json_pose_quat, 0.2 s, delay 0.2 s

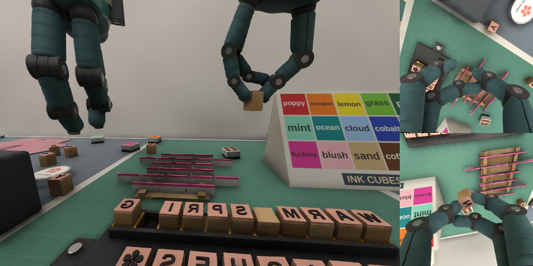R 393 -47 146, 21 12 -97, 2 99 13, 0, tips 0 -14 145, 12 14 147, -12 -11 127. L 337 145 112, 0 0 -100, 89 46 0, 4, tips 0 17 146, 12 -20 146, -12 13 127. Base. Camera 183 8 124, 98 9 -19, 9 -100 0
{"right": {"position": [0.393, -0.047, 0.146], "rotation": [0.107, 0.018, 0.992, 0.064], "gripper": 0.000, "thumb": [0.000, -0.014, 0.145], "index": [0.012, 0.014, 0.147], "middle": [-0.012, -0.011, 0.127]}, "left": {"position": [0.337, 0.145, 0.112], "rotation": [0.000, -0.517, -0.856, 0.001], "gripper": 0.004, "thumb": [0.000, 0.017, 0.146], "index": [0.012, -0.020, 0.146], "middle": [-0.012, 0.013, 0.127]}, "base": [0.000, 0.000, 0.000]}

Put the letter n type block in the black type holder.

{"right": {"position": [0.347, 0.032, 0.100], "rotation": [0.069, -0.362, 0.924, 0.103], "thumb": [0.000, -0.005, 0.142], "index": [0.012, 0.005, 0.144], "middle": [-0.012, -0.013, 0.127]}, "left": {"position": [0.355, 0.185, 0.123], "rotation": [0.000, -0.517, -0.856, -0.001], "gripper": 0.002, "thumb": [0.000, 0.016, 0.145], "middle": [-0.012, 0.013, 0.126]}}
